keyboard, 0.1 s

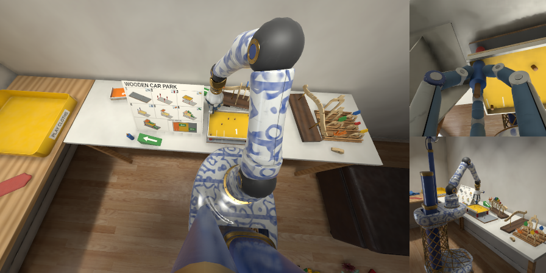R 45 663 465, -6 100 -2, 66 3 -75, 17, tips 0 -15 146, 14 8 146, -15 9 145. Base. Camera 785, 0 92 40, 100 0 0

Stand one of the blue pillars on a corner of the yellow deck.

> f3 w1 z4
